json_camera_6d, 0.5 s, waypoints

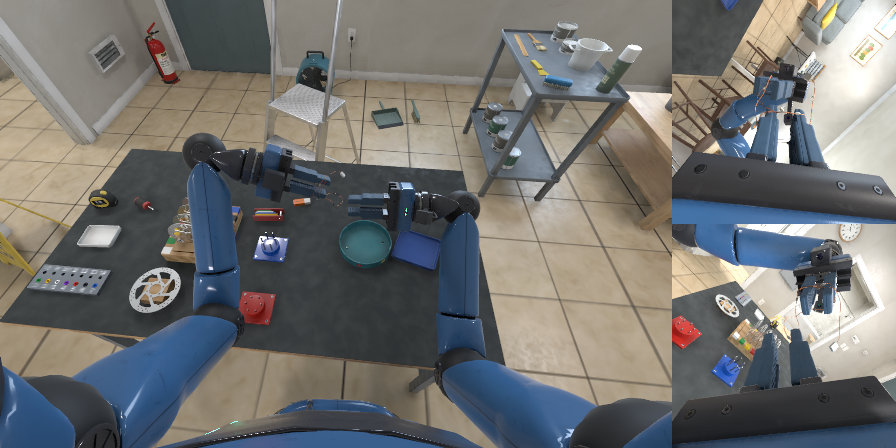R 38 -39 639, -100 -3 7, 0 -90 -44, 18. L -28 -76 600, 94 23 26, 33 -84 -44, 18. Base. Camera 1642, 0 -59 -81
{"right": {"position": [0.038, -0.039, 0.639], "rotation": [-0.079, 0.443, -0.893, -0.003, -0.896, -0.444], "gripper": 0.018}, "left": {"position": [-0.028, -0.076, 0.600], "rotation": [-0.119, -0.496, 0.860, 0.326, -0.838, -0.438], "gripper": 0.018}, "base": [0.000, 0.000, 0.000]}

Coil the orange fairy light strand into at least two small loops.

{"right": {"position": [0.018, -0.045, 0.639], "rotation": [-0.076, 0.660, -0.747, -0.022, -0.750, -0.661], "gripper": 0.018}, "left": {"position": [-0.028, -0.076, 0.600], "rotation": [-0.119, -0.496, 0.860, 0.326, -0.838, -0.438], "gripper": 0.019}, "base": [0.000, 0.000, 0.000]}
